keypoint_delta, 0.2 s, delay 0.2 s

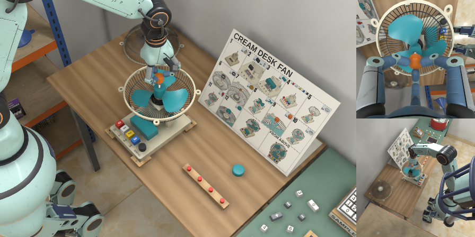R -60 927 820, 0 100 0, -100 0 -7, 23, tips 0 -21 132, 17 9 132, -16 9 132. Base. Camera 1168, 0 81 58, 100 0 0

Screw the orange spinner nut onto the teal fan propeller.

R499502500486499500516499502t500505497i493496496m507496496 B500500500
